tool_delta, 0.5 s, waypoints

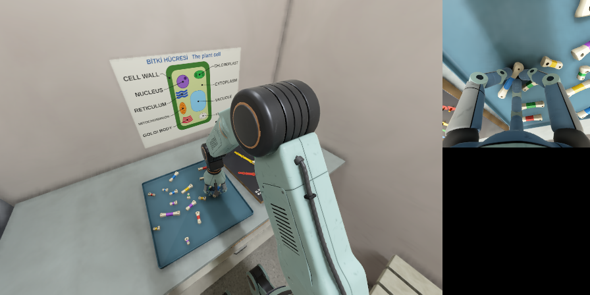R -29 623 430, 0 100 0, -92 0 39, 12, tips 0 -16 146, 10 8 144, -10 7 144. Base. Camera 646, 0 64 77, 100 0 0

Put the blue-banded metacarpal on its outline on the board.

R500500484500500500488t500506498i499497500m501498499 B499500500
